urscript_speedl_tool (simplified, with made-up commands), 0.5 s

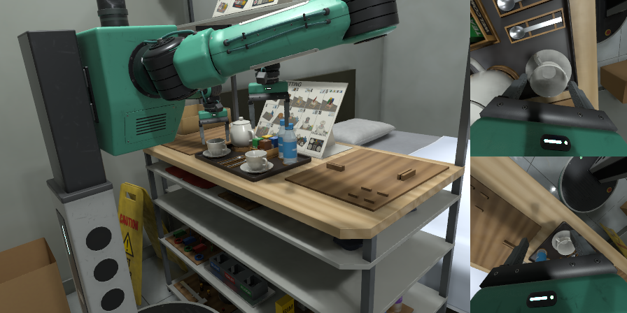R 85 225 999, 0 100 0, -100 0 8, 88. L -109 351 1341, 0 100 0, -98 0 -19, 88. Base. Camera 427, -3 30 95, 100 8 0

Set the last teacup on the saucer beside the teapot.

right: speedl(in_tool([0.000, 0.000, 0.000, 0.00, 0.00, 0.00]), a=5)
right: rq_move(52)
left: speedl(in_tool([-0.048, 0.059, -0.118, 0.00, 0.00, 0.41]), a=5)
left: rq_move(51)
set_base([0.000, 0.000, 0.000])
